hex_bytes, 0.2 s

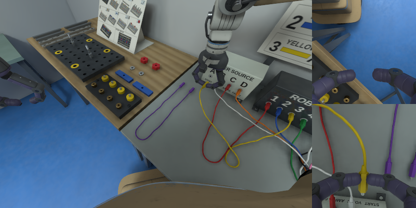R 196 337 340, 8 99 -7, -74 11 66, 6, tips 0 -12 129, 0 10 130. L -320 240 178, 0 100 0, -98 0 -17, 22, tips 0 20 130, 0 -19 131. Base. Camera 414, 0 80 60, 100 0 0

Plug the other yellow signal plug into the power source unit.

7FB7F5802800800800FFF8008008008008008008067F57FB800800800D15800800800800800800817835829
